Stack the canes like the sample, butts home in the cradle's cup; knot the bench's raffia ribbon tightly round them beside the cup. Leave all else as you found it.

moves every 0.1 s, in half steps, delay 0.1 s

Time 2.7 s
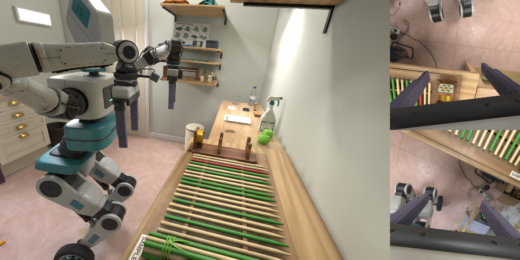C522 R453573389500600500505500400128e393519346 L479565474500600500495500600128e440511537

hold
R500496500 L500496500
R500484500e500484500 L500484500e500484500
R500468500e500466500 L500468500e500466500
R500456500e500456500 L500456500e500458500
R500448500e500454502 L500448500e498456498
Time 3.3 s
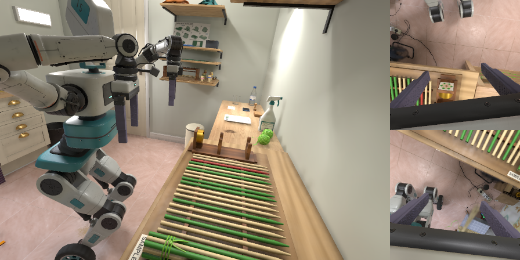C522 R453568389500600500505500400128e393515346 L479559474500600500495500600128e440507537

R500450500e500456502 L500450500e498456498
R500458500e500458500 L500458500e500460500
R500462500e500460500 L500462500e500460500
R500462500e500460500 L500462500e500460500
R500460500e500460500 L500460500e500460500
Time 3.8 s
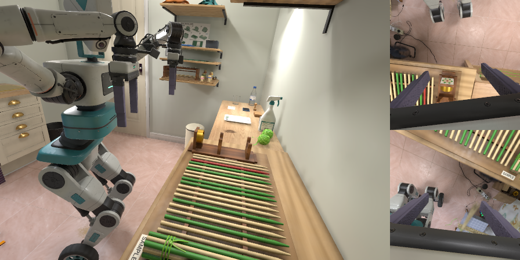C522 R453555389500600500505500400128e393503346 L479547474500600500495500600128e439495537

R500462500e500462500 L500462500e500462502
R500472500e500466498 L500472500e502464504
R500488500e500480496 L500488500e502476504
hold
hold
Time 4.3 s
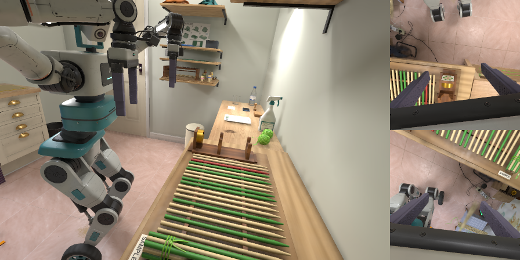C522 R453548389500600500505500400128e393493346 L479540474500600500495500600128e440485537

R500498500
hold
hold
hold
R500500498500502500500
R498502494502504500500
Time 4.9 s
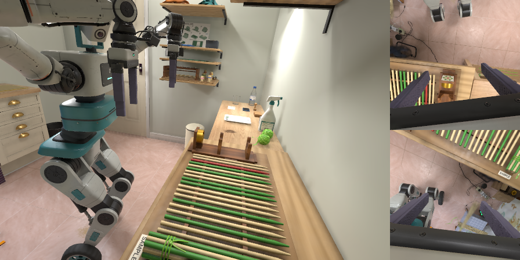C522 R453548389500600500505500400128e393494346 L479540474500600500495500600128e440485537

R496504492504506500500e490510492
R496506488504506498500e484510492
R496506488504508498500e482512493
R494508488504510498500e482516491
R492510486506512500500e482520489
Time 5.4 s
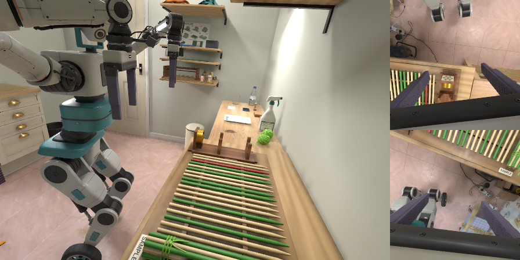C522 R452550387501600504498504400128e390497344 L479540474500600500495500600128e440486537

R492514486508512500500e480526487
R492516488510512500500e480530487
R494518492510512500500e482534485
R494522496510512500500e484536484
R494524500512510500500e486538486
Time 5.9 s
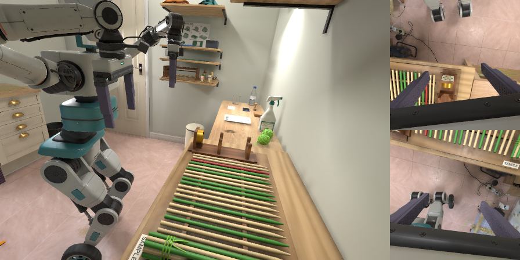C522 R450554384503599512486513402128e385505340 L479539474500600500495500600128e440485537

R494526504514508500500
R496526512514508502500
R499526518512506502500e502542490
R501528524512502502500e512550490
R503528532512500502500e518548491
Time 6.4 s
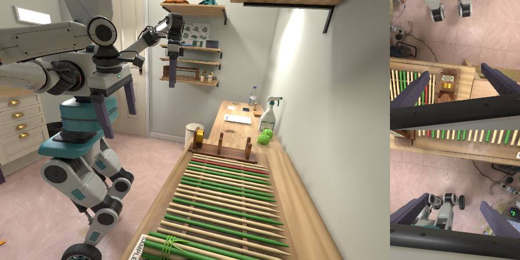C522 R449561387504597525480525405128e383517336 L479540474500600500495500600128e440485537

R503526538512498502500e524546493
R503522542510496502500e530542495
R505520546508494502500e536534497
R505518548506492504500
R503516548504490502500e544526505
